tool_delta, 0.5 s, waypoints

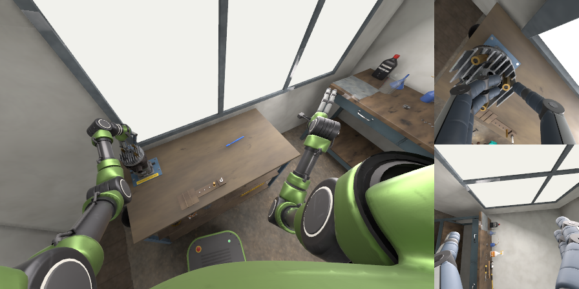R 488 493 561, 46 0 89, 0 -100 0, 126, tips 0 -87 139, 12 86 140, -12 85 140. L -504 753 521, -1 100 2, 40 -1 92, 20, tips 0 19 145, 12 -19 146, -12 -18 147. Base. Camera 1029, 0 82 57, 100 0 0

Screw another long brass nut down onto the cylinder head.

R500500500500500500499t500500500i500501499m500500499 L500500502502499431500t500501500i500500500m500500500 B500501500
